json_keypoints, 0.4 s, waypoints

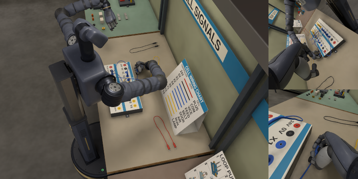R 453 160 -4, -43 15 -89, 34 94 0, 2, tips 18 34 106, 18 58 108, 6 43 69, -10 41 62, -21 40 56. L 390 390 292, 25 -11 -96, 36 93 -1, 13, tips 17 -27 106, 17 -67 108, 6 -43 75, -10 -41 66, -21 -39 60. Base. Camera -223 -896 1385, 33 52 -79, 85 -52 1
{"right": {"points": [504.3, 141.3, 103.4, 449.5, 149.4, -3.6, 456.7, 169.8, -3.6], "thumb": [18.3, 34.2, 105.9], "index": [18.3, 58.2, 107.8], "middle": [6.4, 43.4, 69.2], "ring": [-9.6, 40.7, 61.9], "little": [-21.2, 39.6, 56.1]}, "left": {"points": [359.6, 403.2, 407.2, 395.7, 405.0, 291.6, 383.8, 374.4, 292.1], "thumb": [17.0, -27.4, 106.4], "index": [17.2, -67.0, 107.5], "middle": [6.3, -43.4, 74.5], "ring": [-9.9, -40.7, 65.7], "little": [-21.0, -39.2, 59.8]}, "base": [0.0, 0.0, 0.000]}

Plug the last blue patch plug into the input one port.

{"right": {"points": [527.5, 132.8, 103.0, 472.5, 140.7, -3.9, 479.9, 161.4, -3.9], "thumb": [17.6, 34.0, 106.0], "index": [18.7, 58.0, 107.4], "middle": [6.4, 43.4, 72.4], "ring": [-9.6, 40.6, 64.5], "little": [-20.7, 39.5, 57.0]}, "left": {"points": [359.7, 403.3, 407.2, 395.7, 405.0, 291.6, 383.9, 374.6, 292.1], "thumb": [18.1, -26.2, 106.4], "index": [17.3, -67.7, 107.3], "middle": [6.3, -43.2, 73.5], "ring": [-10.0, -40.8, 65.2], "little": [-20.7, -39.2, 60.0]}, "base": [0.1, 0.0, 0.000]}
